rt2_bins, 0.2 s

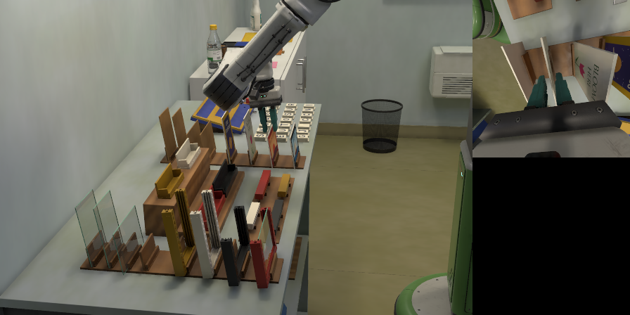R 529 -323 116, -14 -1 -99, 99 4 -14, 20. Base. Camera 187 1586 778, 21 -91 -37, -98 -22 -3

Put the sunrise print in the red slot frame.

0 128 128 126 128 128 128 200 128 128 128
